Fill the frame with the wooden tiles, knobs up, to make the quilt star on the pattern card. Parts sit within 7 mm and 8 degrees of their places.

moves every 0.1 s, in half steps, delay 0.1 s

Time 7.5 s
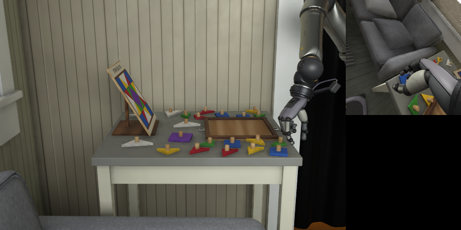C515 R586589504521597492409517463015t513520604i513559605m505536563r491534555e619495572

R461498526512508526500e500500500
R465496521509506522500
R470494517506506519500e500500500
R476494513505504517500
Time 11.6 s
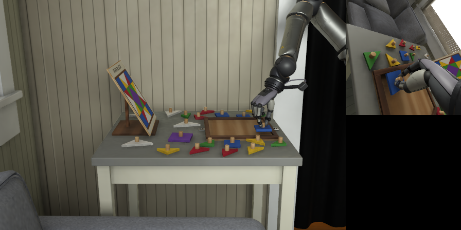C515 R573591548500600500412500452003t513527604i513548605m506538553r491536548e624498608

hold
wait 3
R501498496
hold
hold
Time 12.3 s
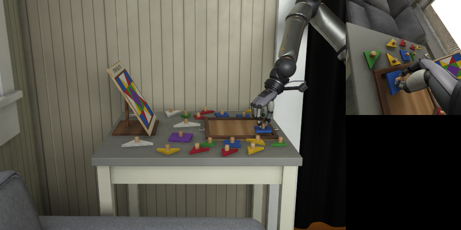C515 R573591548500600500412500452003t513527604i513548605m506538553r491536548e623498608

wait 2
R504502500500498500500
R507506498
R507512498500498500500
R503514497
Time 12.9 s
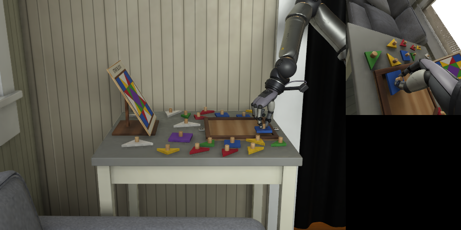C515 R574592548500600500413500451003t513527604i513548605m506538553r491536548e623499609

R504516495
R505514491
R505510493
hold
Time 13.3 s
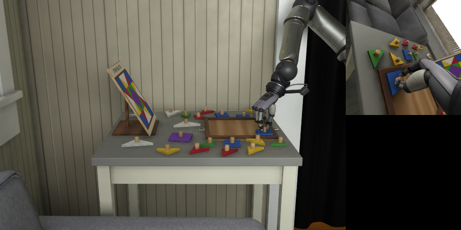C515 R574594548500600500413500451003t513527604i513548605m506538553r491536548e621501610

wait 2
Rt502507498i501494498
R501498496t500502499i500498499
Rt500499500i500501500
R501494498t500498500i500502500
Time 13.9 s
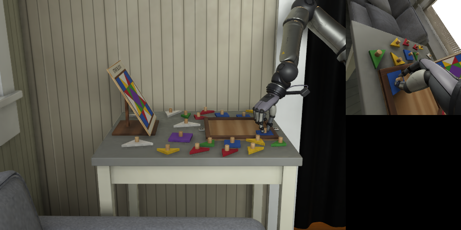C515 R575595547500600500413500451004t512527604i513549605m506538553r491536548e621502610

R501482498t500497500i499503500
R500468500t500496500i499504500
R501458498t500494500i499509500m500500502r500499503
R501456498t501496500m500499506r500498505
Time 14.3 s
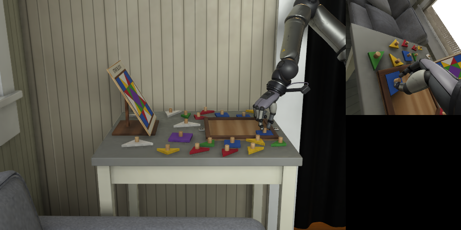C515 R575592547500600500413500451009t512523604i513552605m506538553r491536548e622500609

R501466498m500500505r500498506
Ri500502500m500500502
Rm500499503r500500503
Rm500499503
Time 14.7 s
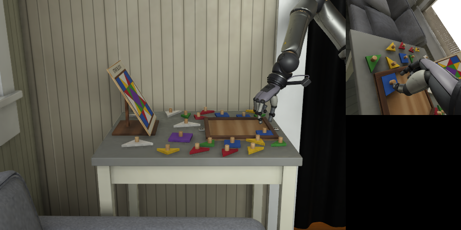C515 R575587547500600500413500451015t513520604i512559605m506537558r491534554e627495606

hold
Rm500500502r500500501
B501500504
Rm500501502 B505500514
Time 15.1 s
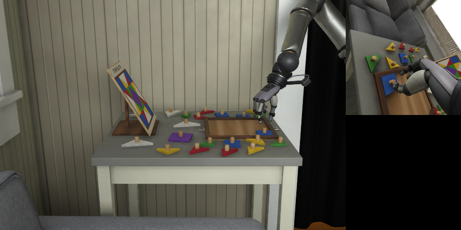C515 R575587547500600500413500451015t513520604i512559605m506536561r491534555e627494606

B510500529
B515500544
B520500556
B523501564
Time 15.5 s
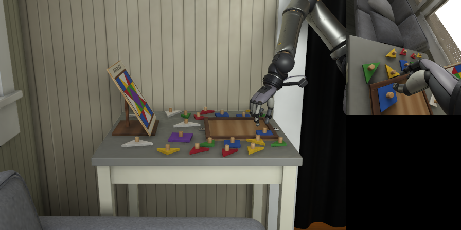C515 R569587537500600500420500441015t513520604i512559605m506537563r491534555e613494602

B524501569
B525501571
B524501570
B522501564
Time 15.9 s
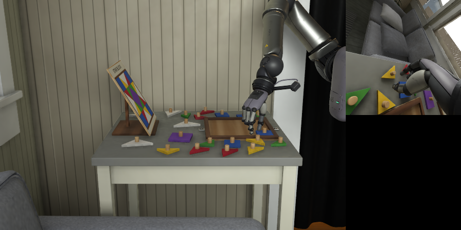C515 R560587517500600500434500425015t513520604i512559605m506537563r491534555e590494590

B519500555
B515500543
B509500529
B504500513
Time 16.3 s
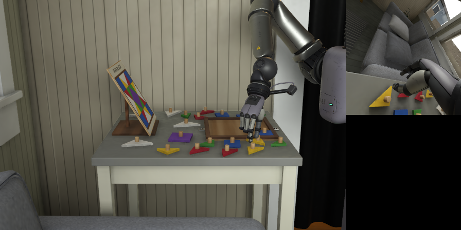C515 R557587504500600500444500417015t513520604i512559605m506537563r491534555e578494582

hold
hold
hold
hold
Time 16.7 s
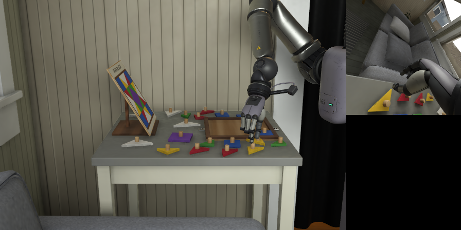C515 R557587503500600500445500417015t513520604i512559605m506537563r491534555e577494580

R489500519500516500500
R477500545500530500500
R461500575500542500500
R452498595500546500500
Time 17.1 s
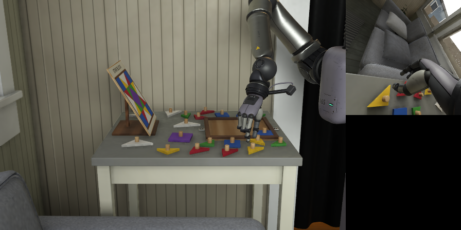C515 R555587507500600500437500422015t513520604i512559605m506537563r491534555e576495582

R445498608500548500500
R444498611500548500500
R443500613502548501500
R443500613502550501500
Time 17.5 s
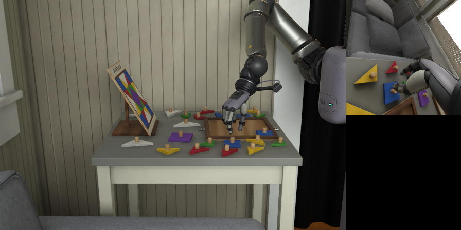C515 R545587527500600499417500445015t513520604i512559605m506537563r491534555e580497598

R443500613502550501500
R443500613500548500500
R441500613500548500500
R441500613502548501500
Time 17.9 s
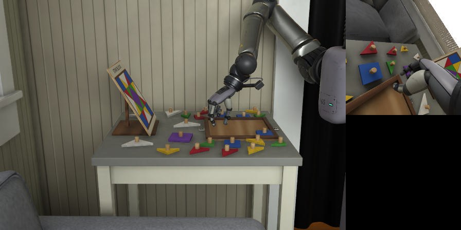C515 R536587544500600499406500467015t513520604i512559605m506537563r491534555e584499607

R442498611502548501500
R442498611503548499500
R441498613503548499500
R441498613502550501500
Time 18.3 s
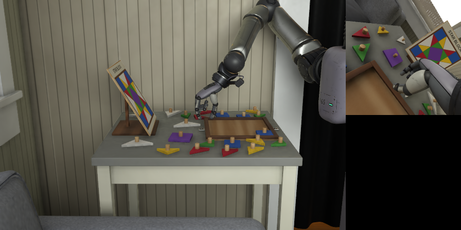C515 R525587565500600499400500497015t513520604i512559605m506537563r491534555e589502615

R441500613500550500500
R441498613500550500500
R441500614502548501500
R441498613502548501500
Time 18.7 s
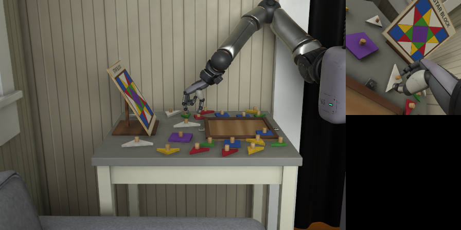C515 R517587582500600499402501521015t513520604i512559605m506537563r491534555e590503617

R441500613502548501500e485516505
R441498613502548501500e481520506
R441498613502548501500e476522502
R442498611502548501500e469524497
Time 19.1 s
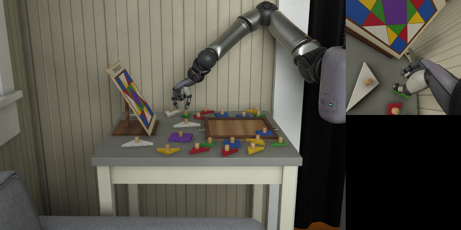C515 R507587600500600499412500547015t513520604i512559605m506537563r491534555e588505618

R447500604502548501500
R453504591500548500500
R465514570500544500500
R476520547502538501500
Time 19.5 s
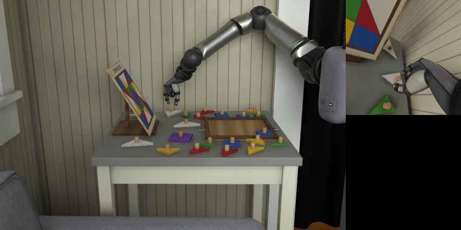C515 R498588619501600499430501571015t513520604i512559605m506537563r491534555e581510616

R487522525501526503500
R494520511
hold
hold
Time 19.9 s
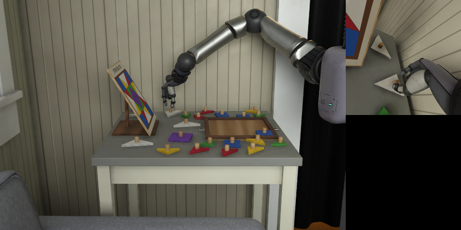C515 R496591622500600500439500579015t513520604i512559605m506537563r491534555e578512614

hold
hold
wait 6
Re493484478
Re487474459
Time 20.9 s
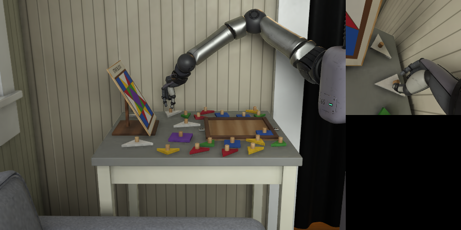C515 R496592622500600500439500579015t513520604i512559605m506537563r491534555e577511613

Re484468445
Re488474453
hold
hold
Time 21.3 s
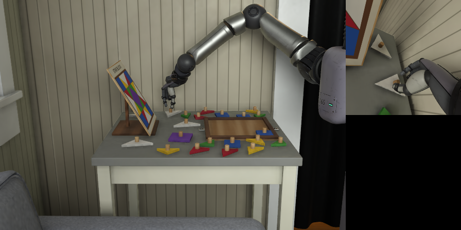C515 R496592622499600500438500579015t513520604i512559605m506537563r491534555e575507606

hold
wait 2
R506496500
R511494504
hold
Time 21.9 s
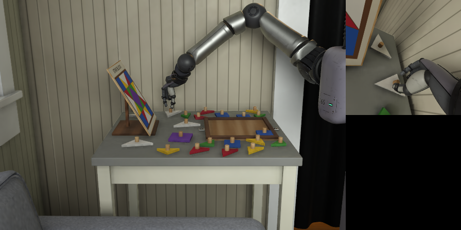C515 R496592622500600500438500579015t513520604i512559605m506537563r491534555e575507605

R508496503
hold
hold
hold
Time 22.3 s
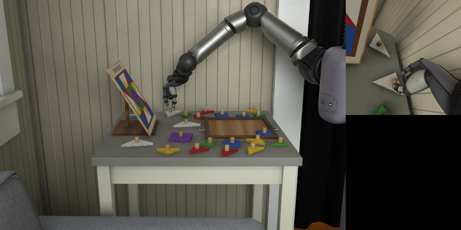C515 R497591623499600500438500579015t513520604i512559605m506537563r491534555e576506606

R502514501t500504500i500495500
R502528501
R502530501t500504500i500495500
R501522498t500504500i501494500
Ri501495500
